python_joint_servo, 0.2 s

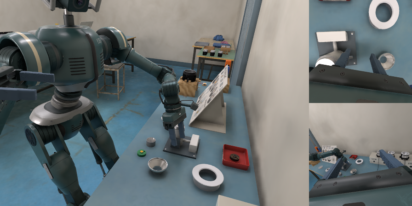R joints 3 34 59 135 -75 84 -20, 336 -337 401, 77 63 -7, 63 -77 5, 110. L joints 58 28 -67 100 -130 90 59, 503 93 89, 29 -4 -96, -6 -100 3, 60. Torso joints 371. Base. Camera 763 -585 566, -45 79 -41, 86 51 5
right.servo_j([0.046, 0.588, 1.033, 2.353, -1.306, 1.461, -0.344])
right.gripper.move(0.110)
left.servo_j([1.016, 0.494, -1.173, 1.741, -2.277, 1.571, 1.034])
left.gripper.move(0.060)
torso.move(0.371)
base.move(0.000, 0.000, 0.000)

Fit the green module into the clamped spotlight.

right.servo_j([0.046, 0.589, 1.033, 2.353, -1.306, 1.461, -0.343])
left.servo_j([1.014, 0.419, -1.195, 1.800, -2.181, 1.710, 1.183])
